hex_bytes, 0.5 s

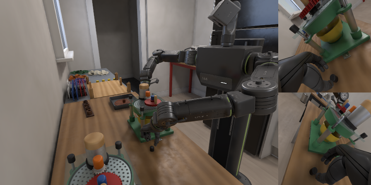R 30 420 938, 0 100 0, -19 0 -98, 30, tips 13 18 105, 20 61 106, 5 61 105, -8 33 56, -18 33 50. L 36 430 561, 0 100 0, 59 0 -81, 30, tips 13 -18 104, 20 -61 106, 5 -61 105, -8 -34 55, -18 -33 50. Base. Camera 480, -2 34 94, 100 5 0

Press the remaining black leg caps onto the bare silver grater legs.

8068048168008008009EA8008008008008008008008008008008008008008008007FF80A7FF800800800A01800800800800800800800800800800800800800800800800800800
